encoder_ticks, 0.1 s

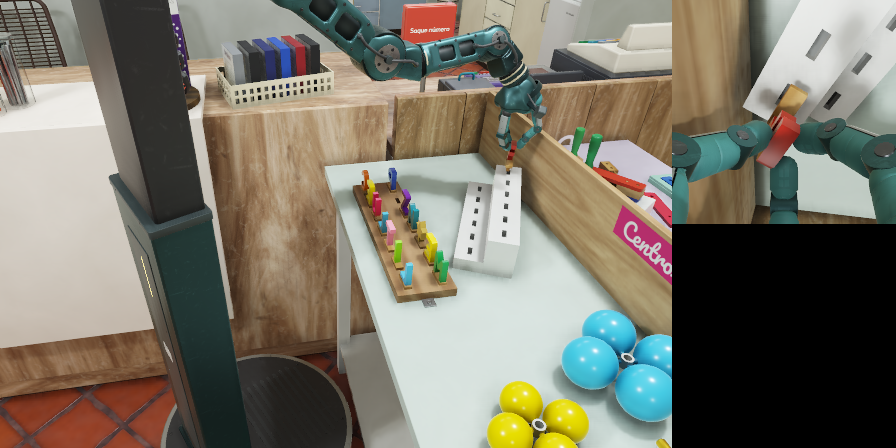R joints 14 43 53 -26 -59 -133, 656 -179 165, 12 1 -99, -60 80 -6, 15, tips 0 -17 152, 13 8 151, -13 8 151. Torso joints 832. Base. Camera -312 -825 677, 48 67 -56, 81 -58 -1
2206,2534,2649,1754,1372,537,15,0,-17,152,13,8,151,-13,8,151,832,0,0,2048

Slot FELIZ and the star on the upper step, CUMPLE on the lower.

2205,2534,2639,1749,1386,544,0,0,-12,150,11,6,150,-11,6,150,833,0,0,2048
